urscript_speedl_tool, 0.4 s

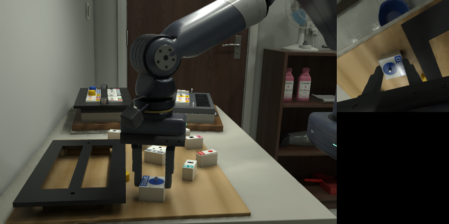R -21 267 584, 0 100 0, -100 0 9, 44. Base. Camera 308, 1 23 97, 100 -2 0

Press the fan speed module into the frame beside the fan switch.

speedl(in_tool([-0.001, -0.001, -0.032, 0.00, 0.00, 0.00]), a=5)
rq_move(177)
set_base([0.000, 0.000, 0.000])
